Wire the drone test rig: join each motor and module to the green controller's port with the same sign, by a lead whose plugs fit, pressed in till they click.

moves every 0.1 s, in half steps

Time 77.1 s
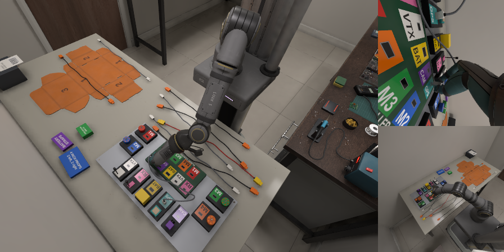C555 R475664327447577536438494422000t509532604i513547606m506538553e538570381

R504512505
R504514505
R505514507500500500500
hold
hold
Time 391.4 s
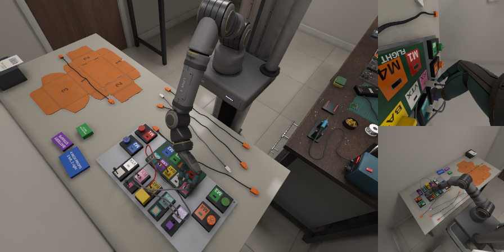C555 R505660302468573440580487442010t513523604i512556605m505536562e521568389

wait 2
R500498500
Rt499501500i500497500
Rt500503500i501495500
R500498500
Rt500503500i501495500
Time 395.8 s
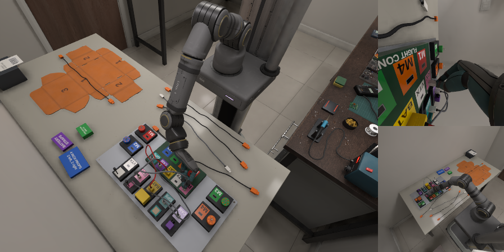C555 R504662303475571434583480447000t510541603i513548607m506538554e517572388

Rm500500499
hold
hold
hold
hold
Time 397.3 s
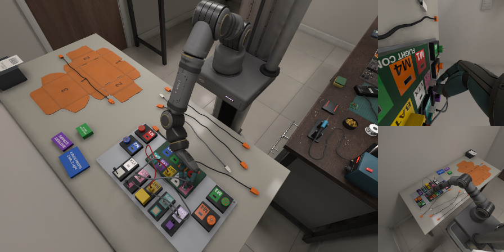C555 R504662303474572436582482446002t513528604i513551605m506536560e518571389

Rt500495500i499505499
Rm500500502
Rt500501500i500501500
R500496504i500499501
R502490510i500498501
R505482517
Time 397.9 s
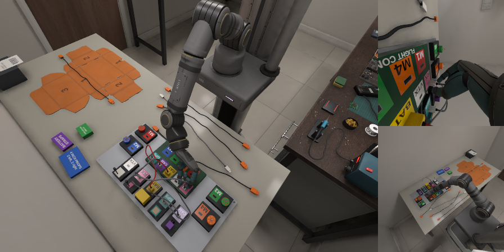C555 R504662304474572436582482446007t513526604i513554605m506536563e518570389

R510474528
R518458551
R524442575500502504500
R527434593500504515500
R527436602503506527500
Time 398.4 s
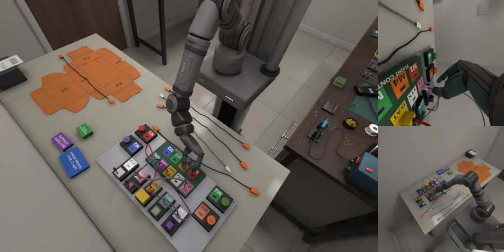C555 R508652315471571436582484445006t513526604i513553605m506536563e523558397

R519448599508508544500
R512460593513508555500
R504472585523506562500
R499480579530504563500
R493486575539500559500
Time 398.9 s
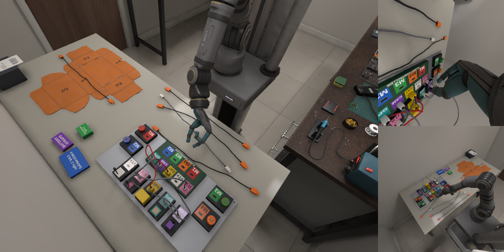C555 R509644334443561445579521442006t513526604i513553605m506536563e537544414

R491490569543496553500
R493494553536496539500
R493498534526498524500
R495500518518498512500
R495500513514498507500
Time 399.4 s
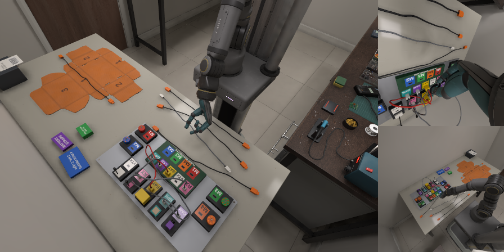C555 R508642345428555457570554452006t513526604i513553605m506536563e543541422

R495500513512498508500
R497502514512498508500
R497502512512498508500e486500508
R494500511512500508500e479500511
R491496510512500508500e473500514
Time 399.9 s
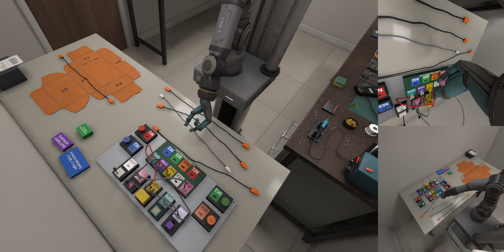C555 R507643348426555461567562459006t513526604i513553605m506536563e542541423

R490494513513498510500e474500516
R489496524526494515500e472502516
R486500539543490518500e474504511
R483504551559486520500
R481506556566484517500t500497500i500503500
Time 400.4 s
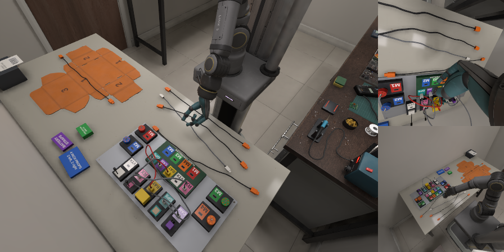C555 R504642354421554470560576477006t513526604i513553605m506536563e537541426

R479508557569482514500t500496500i500504500
R477508558569480509500
R474510557569480503500
R473512558569478498500
R472514556569478494500
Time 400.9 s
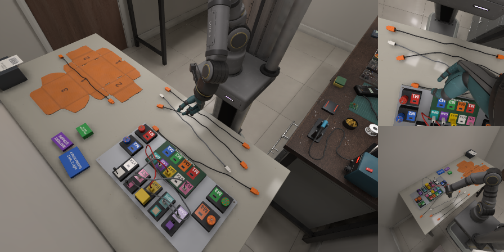C555 R500645367421560487556579526011t513522604i513556605m506536563e524545423

R471518554569478492500
R471520554567478488500
R470522552568480486500
R470526552566480482500
R469530550568480481500
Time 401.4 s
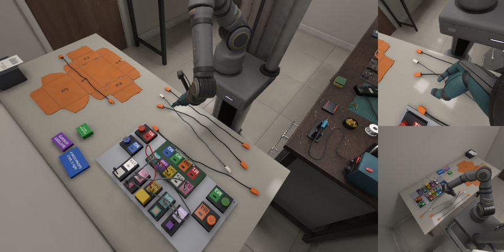C555 R494649379428569507554550568011t513522604i513556605m506536563e512555415

R469536550567480478500
R471542549567480478500
R472550545560482478500
R475556539552486480500
R481554528538490486500
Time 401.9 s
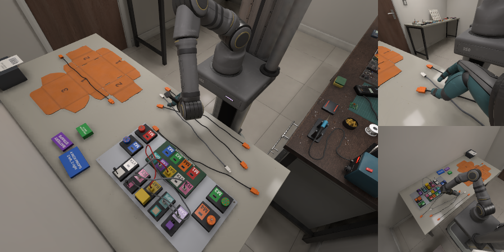C555 R489658389437572530548505588012t513522604i513556605m506536563e503570405

R488548518522494490500
R495534509
R498520505
hold
R498504501
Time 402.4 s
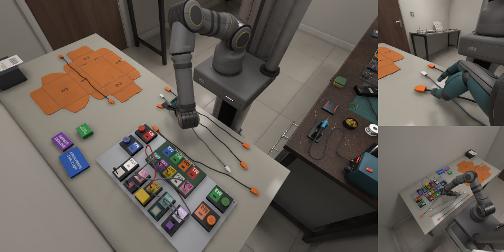C555 R487665392439571536545494589012t513522604i513556605m506536563e500577401

hold
R500500500
hold
hold
R493502503e493506505
R485504506
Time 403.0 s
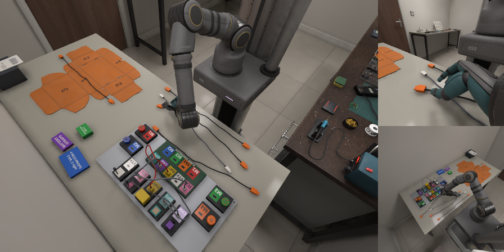C555 R487666392439571535545495589012t513522604i513556605m506536563e500577402

R476510510
R471512513
R467518514
R467520514
R471524513
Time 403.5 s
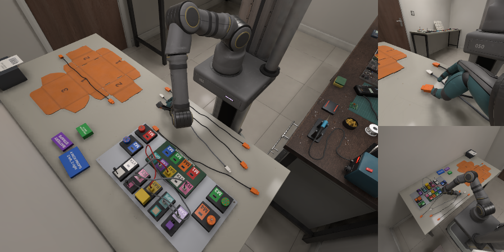C555 R481669394439571535546495589012t513522604i513556605m506536563e498579403

R476524510501500502500
R485522506
R492516501
hold
R496508502
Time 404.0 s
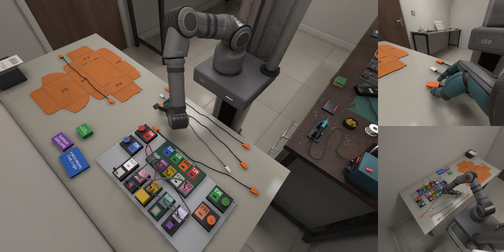C555 R478672395438570536546495589011t515523604i513557605m506536563e497582403

Rt497503501i500495500
hold
Ri500494500
Rt497505500i500493500
Rt497506499i500492499
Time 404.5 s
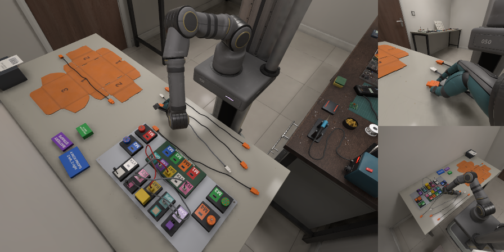C555 R479672396438570536546494589007t516526605i513553607m506536563e497582403

Rt497504499
Rt498508497i501489496m500500499
Rt499515495i503482493m500500497
Rt500521492i504477490
Rm500500497
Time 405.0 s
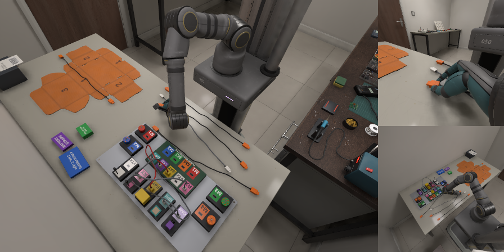C555 R478672396438570536546494589004t516527604i513551606m506536560e497582403

R497506499t499520492m500500497
hold
R498508496497500499500m500500497
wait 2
R499498498m500500498
R503488501
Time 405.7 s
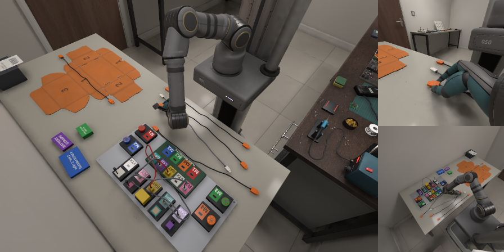C555 R478672396439570536546494589004t515527604i513551606m506537555e497582403

R509472511497508499500
R518460523500518500500t500517494i504481493m500501498
R528462534500530500500t499511497i502487496
R533474540500538500500t499509497i500489496
R536490543500544500500t502509498i496488496e485496531
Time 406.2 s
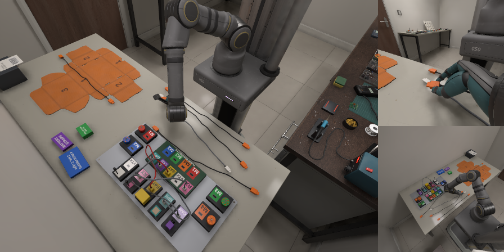C555 R483666402446571545560495580005t513526605i514551606m506538553e498576407

R534506542500544500500t503510497i500489496e481506528
R529522537500536500500t503511497
R521534528500524500500
R514534518
R506526508
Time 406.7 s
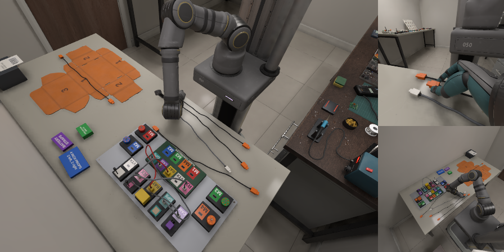C555 R489671408456570556575495566006t516526605i513550606m506538553e494578410

R502514504499502498500
Rt500509498i501493498
Rt500503499i500498499
R500500500t500499500i500501500
Rt500498500i500501500
